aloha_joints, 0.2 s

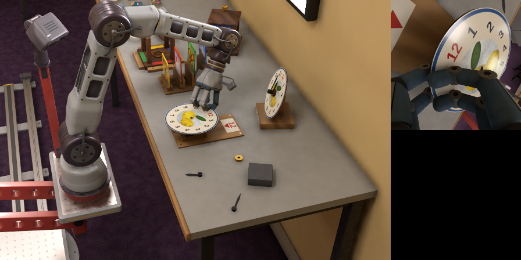R joints -2 13 100 -20 96 148, 686 -72 56, -46 -35 -82, -65 -49 57, 0, tips 18 -15 131, 18 -21 106, -18 -21 107, -18 -16 131. Torso joints 94. Camera 249 -1426 1132, 23 74 -63, 96 -29 1
[-0.032, 0.232, 1.753, -0.342, 1.670, 2.583, 0.00, 0.018, -0.015, 0.131, 0.018, -0.021, 0.106, -0.018, -0.021, 0.107, -0.018, -0.016, 0.131, 0.094]

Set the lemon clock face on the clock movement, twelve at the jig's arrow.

[-0.029, 0.235, 1.751, -0.331, 1.672, 2.586, 0.00, 0.018, -0.014, 0.131, 0.018, -0.020, 0.106, -0.018, -0.020, 0.109, -0.018, -0.015, 0.131, 0.094]
